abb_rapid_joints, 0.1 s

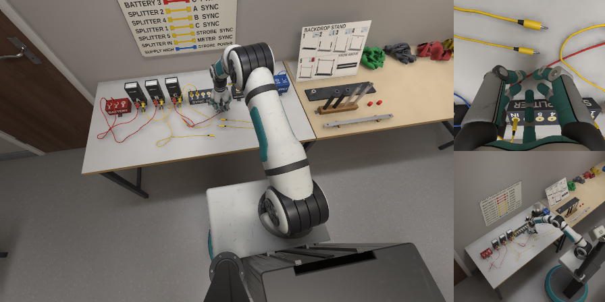R joints -8 62 74 -1 44 -24, 697 94 813, 1 -1 -100, 84 54 0, 30, tips 0 -23 146, 22 -8 146, 14 19 147, -13 19 147, -22 -7 146. Torso joints 734. Base. Camera 5 177 1659, 44 -7 -90, -17 -99 0
MoveAbsJ [-8.5,62.4,73.5,-0.6,43.5,-23.8], vmax, fine, tool0;
g_MoveTo 30.2;
Set_thumb [0.0,-22.9,146.1];
Set_index [22.3,-7.6,146.5];
Set_middle [13.7,18.9,146.6];
Set_ring [-13.4,18.8,146.8];
Set_little [-22.4,-7.2,146.3];
Set_torso [733.5];
Set_base [0.0,0.0,0.0];

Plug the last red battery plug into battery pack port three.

MoveAbsJ [-8.1,62.7,72.7,-1.4,43.9,-38.6], vmax, fine, tool0;
Set_thumb [0.0,-23.0,146.1];
Set_index [21.7,-7.5,146.4];
Set_middle [13.7,18.3,146.6];
Set_ring [-13.1,18.6,146.1];
Set_little [-22.2,-7.2,146.2];
Set_base [-0.1,0.0,0.0];
